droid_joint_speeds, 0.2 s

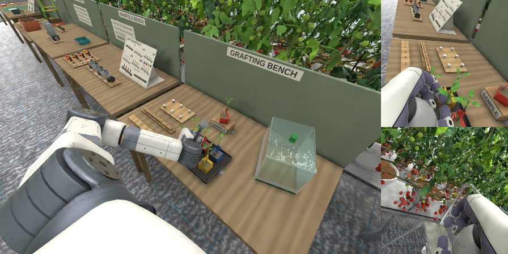R joints 65 72 -56 127 31 -88 75, 548 -375 452, 35 -19 -92, 81 -43 40, 5, tips 17 32 106, 18 62 108, 7 43 74, -10 40 66, -21 39 60. L joints 25 65 -63 115 -6 -84 172, 508 410 185, 76 0 -65, 1 -100 2, 0, tips 18 -37 106, 20 -53 108, 7 -43 68, -10 -41 61, -21 -40 55. Torso joints 879. Base. Head 45 45. Camera 107 58 773, 50 50 -71, 71 -71 0

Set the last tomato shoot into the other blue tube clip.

[-0.01, 0.00, 0.00, 0.01, -0.01, 0.00, 0.01, 0.94, 0.000, 0.000, 0.000, 0.000, 0.000, 0.000, 0.000, 0.000, 0.000, 0.000, 0.000, 0.000, 0.000, 0.000, 0.000, -1.24, -0.49, 1.29, -0.43, -0.90, 0.54, -0.02, 1.00, 0.000, 0.000, 0.000, 0.000, 0.000, 0.000, 0.000, 0.000, 0.000, 0.000, 0.000, 0.000, 0.000, 0.000, 0.000, 0.003, 0.000, 0.000, 0.00, 0.00, 0.00]
